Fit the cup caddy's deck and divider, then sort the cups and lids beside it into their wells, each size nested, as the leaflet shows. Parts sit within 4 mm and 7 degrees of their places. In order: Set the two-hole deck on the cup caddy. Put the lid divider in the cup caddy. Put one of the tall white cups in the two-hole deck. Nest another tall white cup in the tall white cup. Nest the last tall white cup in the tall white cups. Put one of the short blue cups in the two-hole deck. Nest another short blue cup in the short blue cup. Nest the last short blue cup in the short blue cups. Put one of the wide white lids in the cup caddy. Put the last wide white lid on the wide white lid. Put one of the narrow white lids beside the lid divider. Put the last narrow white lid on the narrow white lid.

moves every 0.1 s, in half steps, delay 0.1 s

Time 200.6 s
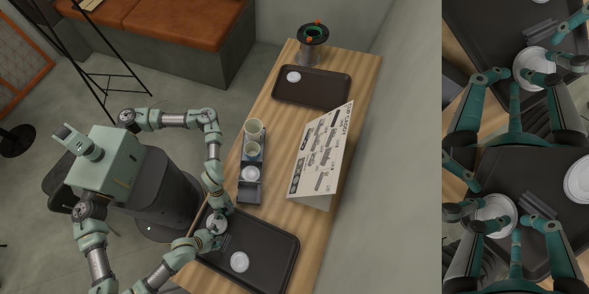C563 R452769278531590531468540414019t500482646i516509646m486510646e381708214 L461769300502591458465462415021t500518647i516491647m484489647e451719394

R435504535505508512500 L438504521502510513500
R443506533505510512500 L445508517502510513500m500513497
R451506528506508510500m497488499 L453508515502508513500
R460508523505508507500 L460510510500508512500m500514497
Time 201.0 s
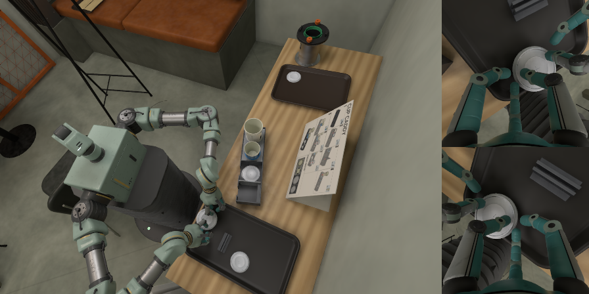C563 R439771283525592532460539417019t500482646i516509646m486510646e378709212 L449771305492592461463461416021t500518647i516491647m484489647e451721398

R471512520504504505500 L467512507
R477514517m497487498 L472514505500502504500m500514497
R484508507m497486498 L484510509
R489502499 L493502512m501515497
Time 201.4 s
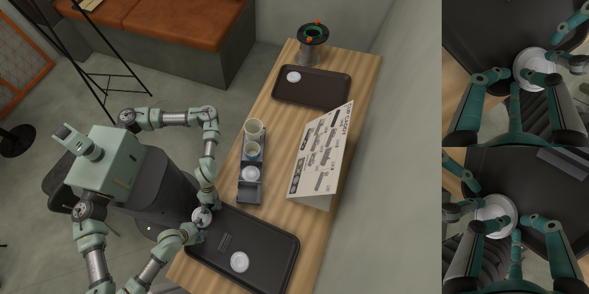C563 R435774285523592533457539419021t500482646i516509646m484511647e377710212 L445773307489592462462461416021t500518647i516491647m484489647e451722399

R492496489 L502496517
R491492484m499489497 L504492518t500504500i504498500m497509497
R494484478m500491497 L499486518497496496500t500513500i511494500m487501498
R495474472m500494498 L490480518496492491500t500512500m484497499
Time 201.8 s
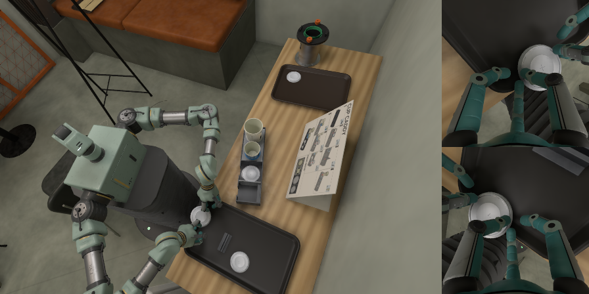C563 R433773282523591533458540419020t500482646i516509646m482498645e373710210 L446773310489592462463461416026t500522647i519489647m481501644e451722403

R495460459497502496500m501506501 L479472521495488484500m490488502
R494450449494500490500m501509502 L471468520495484479500m497489503
R492444443490500481500m501510502 L460472515497480473500m501490502
R493444446486500472500m501508501 L451478505497476469500m502493501
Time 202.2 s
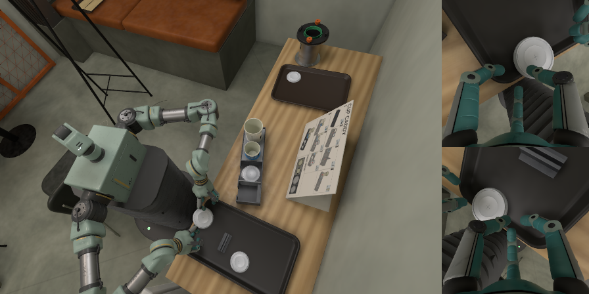C563 R433766274527591531459540418019t500482646i516509646m483503645e368708208 L443769313501591459465462414044t500530647i526485647m472490646e451720406

R494448453485500469500m501505501 L446488495497476469500
R494456460486500472500 L445496488495474468500
R495468472489500478500 L446502482495474468500
R497476480493500484500 L448504478495474468500
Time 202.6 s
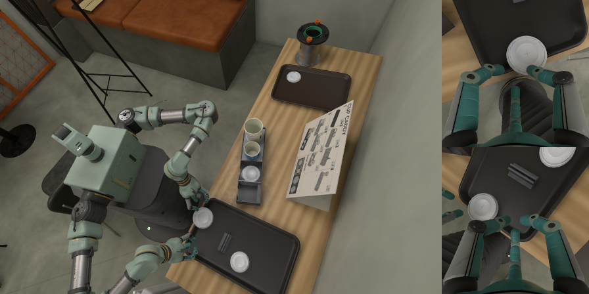C563 R432758265543587523466540415020t500482646i516509646m484509647e356707204 L434767311526587459472466410045t500530647i526485647m474485646e451714400

R498486492496500491500 L457510474494478469500e483462386
Re497494501 L467514473494480474500e477460392
L479516477495486479500e475462409
L485512482499490486500e476466427
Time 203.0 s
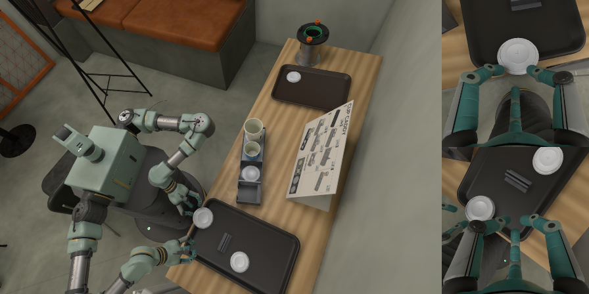C563 R432756263548585521468539414020t500482646i516509646m484509647e352707204 L427769306547579461478467408045t500530647i526485647m474485646e448707380

L491508491499494493500e485480460
hold
hold
hold
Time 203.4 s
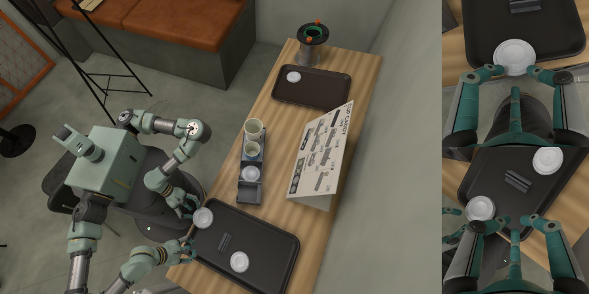C563 R432756263548585521468539414020t500482646i516509646m484509647e352706204 L426771304552577462480468407045t500530647i526485647m474485646e445702370

hold
hold
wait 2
L511502497e502496505
L521508491500502500500e498490504
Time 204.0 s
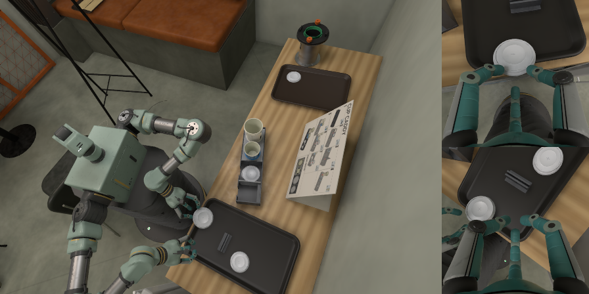C563 R432756263548585521468539414020t500482646i516509646m484509647e352706204 L427771304552577462480468407045t500530647i526485647m474485646e445702370

L530508487
L529508484
L528504483
L524500486
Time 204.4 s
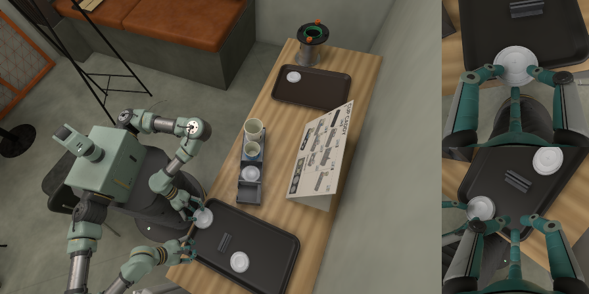C563 R432756263548585521468539414020t500482646i516509646m484509647e352706204 L432773301552577462480468407045t500530647i526485647m474485646e445702372

L515490490
L506482497t500496500i496502500m503502500
L499478502t500488500i490506500m510506500
L498478504t500488500i490506500m510506500
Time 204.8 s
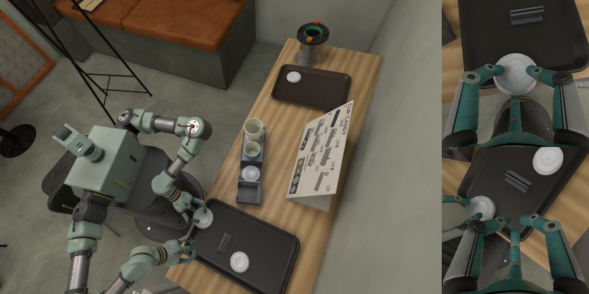C563 R432756263548585521468539414020t500482646i516509646m484509647e352706204 L434771299551577462479468408042t500529647i525486647m475485647e446702373

L500478500t500490500i490505500m510506500
L504480497t500496499i495503498m505503498
L506482497t500497500i497501500m502501500
L506482497t500497498i496502498m504502498
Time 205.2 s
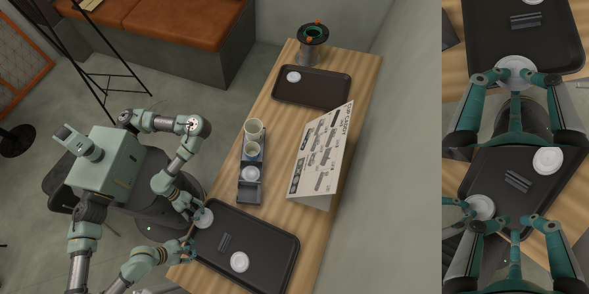C563 R432756263548585521468539414020t500482646i516509646m484509647e352706204 L435768299551577462479468408018t500517646i515492646m485491646e445699373

L506484497t500493497i492505496m508505496
L506486497t500499500i499501500m501501500
L504490497t500497499i496502498m504502498
L503492499t500495498i493504497m507504497
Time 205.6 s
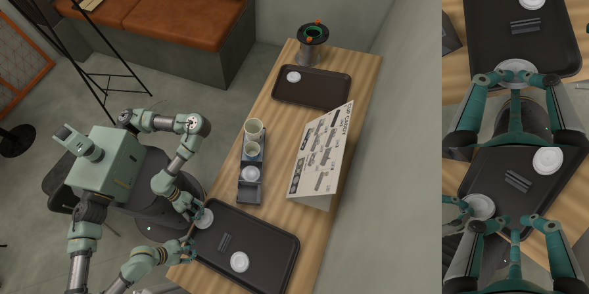C563 R432756263548585521468539414020t500482646i516509646m484509647e352706204 L436766298551577462480468408010t500513645i511494644m488494645e445698374

Lt500493496i491505495m509505495
Lt500495498i494503497m506504497
Lt500499500i498499500m504502498
Lt500496499i495500498m508505496
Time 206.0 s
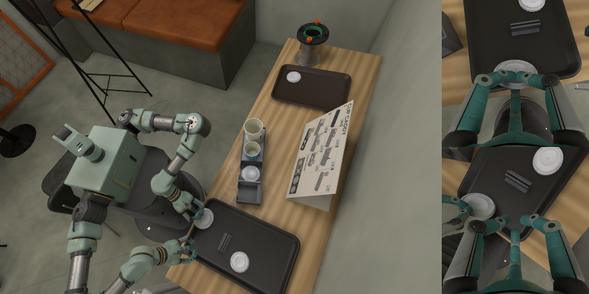C563 R432756263548585521468539414020t500482646i516509646m484509647e352706204 L437765298551577462479468408004t500510644i507498643m490494644e445698374

Lt500495498i494501497m510506495
Lt500494497i492501496
Lm510506494
Lm510507494
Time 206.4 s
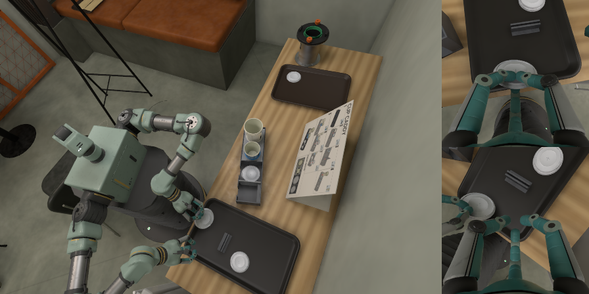C563 R432756263548585521468539414020t500482646i516509646m484509647e352706204 L437765298552577462479468408003t500509644i507497643m490494644e445698374

L499498502t500495498
Li492501497
Lm511507494
L499498502
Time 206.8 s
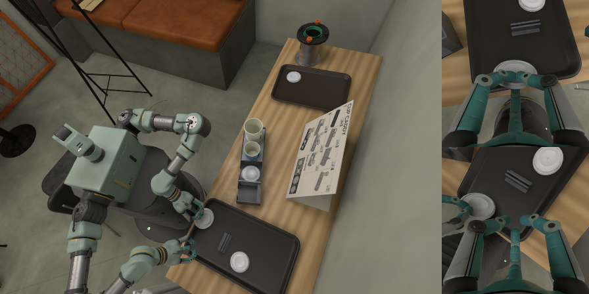C563 R432756263548585521468539414020t500482646i516509646m484509647e352706204 L437765298552577462479468408003t500509644i507497643m490494645e445698374

hold
hold
L499482502
L499464502
L502446505i492500496m511507493
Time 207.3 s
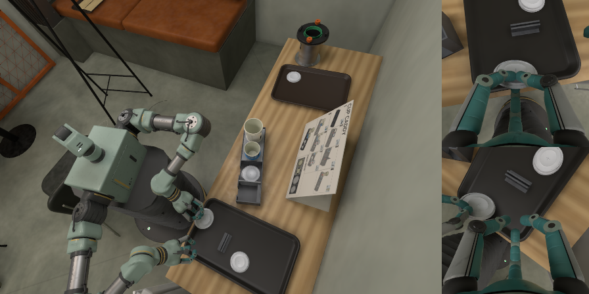C563 R432756263548585521468539414020t500482646i516509646m484509647e352706204 L437764298552577462479468408002t500509644i507498643m490494645e445697374

L507440513500496500500
L525440530500488500500
L545444547500482500500
L566456566498478499500
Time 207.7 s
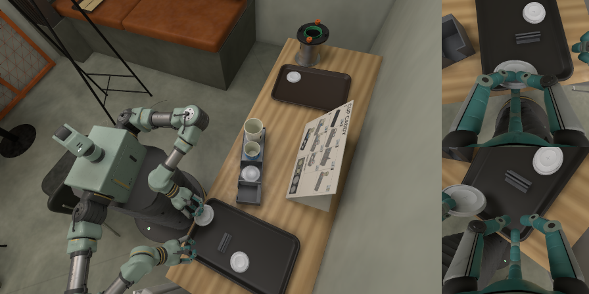C563 R432756263548585521468539414020t500482646i516509646m484509647e352706204 L441753302554577465485468406002t500509644i507497643m490495645e444689381

L580468578498478499500i492499497
L585478586500478500500
L587482587500478500500
L587482587501478498500
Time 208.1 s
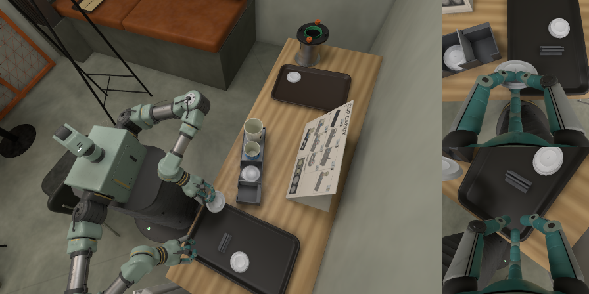C563 R432756263548585521468539414020t500482646i516509646m484509647e352706204 L455748315558577471496467406002t500509644i507497644m490494645e446687393

L588482585501478498500
L587482587501478498500
L589484588500478500500
L589484588500480500500
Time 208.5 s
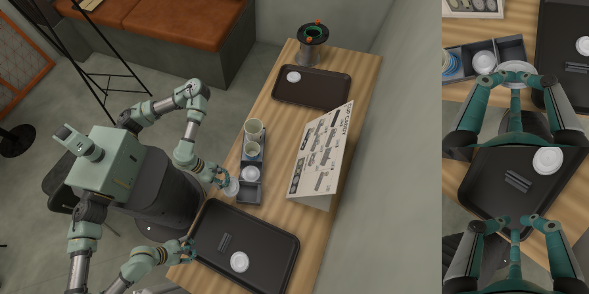C563 R432756263548585521468539414020t500482646i516509646m484509647e352706204 L471746330561576480509468406002t500509644i507497644m490494645e445688409

L586486584498480499500i492498496m512508492
L578488577498480499500
L565494565500480500500
L544508545501486498500
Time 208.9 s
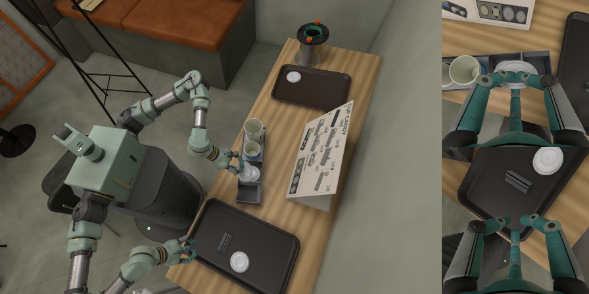C563 R432756263548585521468539414020t500482646i516509646m484509647e352706204 L487744345563576487521467408002t500509644i507497643m490494645e444689421

L520520525501492498500
L506520510
hold
hold
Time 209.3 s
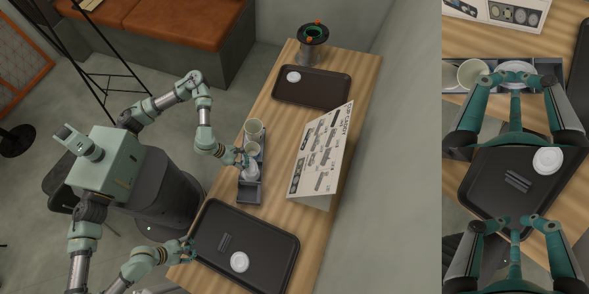C563 R432756263548585521468539414020t500482646i516509646m484509647e352707204 L491747349564576491525468409002t500509644i507497643m490494645e443692424

hold
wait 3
L499512502499500502500
L501528503t499496498i492498497m512507492
L500540504
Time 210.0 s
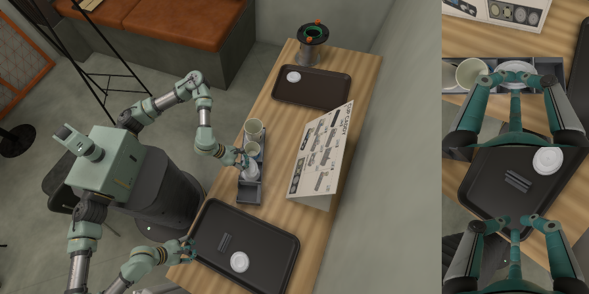C563 R432756263548585521468539414020t500482646i516509646m484509647e352706204 L491748349564577491526468409002t500509644i507497643m490494645e444692424

L500542504
L498540504
L499538502
L497536501
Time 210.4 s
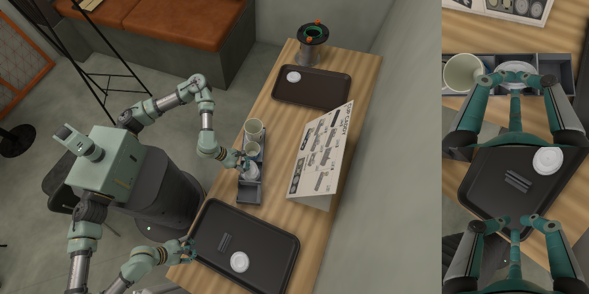C563 R432756263548585521468539414020t500482646i516509646m484509647e352706204 L492756349563577491526468409003t500509644i507497643m490494645e445697424

L497532501t499497499i495499498m509506494
L496526503498500499500t500499499i498499499m503502498
L495520502t500501500i501500500m499500500
L494518503t500502500i502499500m498499500
